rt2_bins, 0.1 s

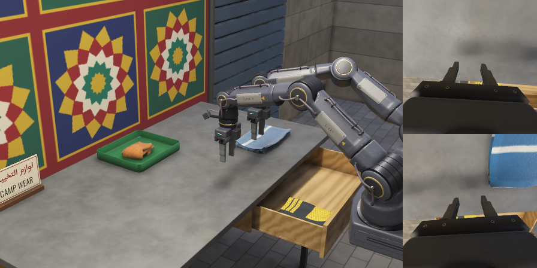R 640 -118 922, 0 0 -100, 0 -100 0, 52. L 638 124 922, 0 0 -100, 0 -100 0, 52. Base. Camera -197 1571 1714, 51 -77 -39, -83 -55 1

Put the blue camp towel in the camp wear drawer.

0 128 127 128 128 128 128 135 128 127 128 128 128 128 134 131 105 128
